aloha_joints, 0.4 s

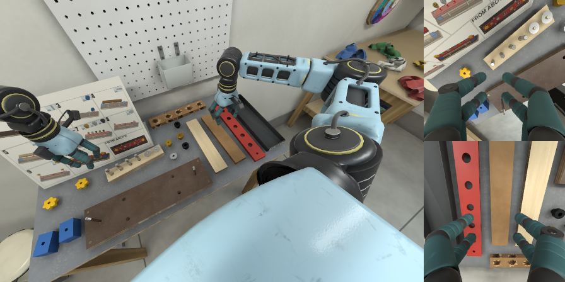R joints 63 82 -67 113 85 -87 -50, 412 -373 121, 0 0 -100, 16 99 0, 63, tips 19 -40 131, 19 40 131, -19 40 131, -19 -39 131. L joints 117 21 -126 86 -61 69 -85, 517 107 167, 0 0 -100, -72 -70 0, 24, tips 19 20 131, 19 -20 131, -19 -20 131, -19 20 131. Torso joints 688. Base. Camera 109 -48 577, 43 -37 -82, -64 -76 0
[2.048, 0.375, -2.200, 1.494, -1.061, 1.211, -1.489, 0.21, 0.019, 0.020, 0.131, 0.019, -0.020, 0.131, -0.019, -0.020, 0.131, -0.019, 0.020, 0.131, 1.104, 1.427, -1.177, 1.978, 1.481, -1.527, -0.869, 0.57, 0.019, -0.040, 0.131, 0.019, 0.040, 0.131, -0.019, 0.040, 0.131, -0.019, -0.039, 0.131, 0.688, 0.000, 0.000, 0.000]

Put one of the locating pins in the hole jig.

[1.904, 0.399, -2.208, 1.495, -1.188, 1.119, -1.529, 0.22, 0.019, 0.020, 0.131, 0.019, -0.021, 0.131, -0.019, -0.021, 0.131, -0.019, 0.020, 0.131, 1.104, 1.427, -1.177, 1.978, 1.481, -1.528, -0.869, 0.57, 0.019, -0.040, 0.131, 0.019, 0.040, 0.131, -0.019, 0.040, 0.131, -0.019, -0.040, 0.131, 0.688, 0.000, 0.000, 0.000]
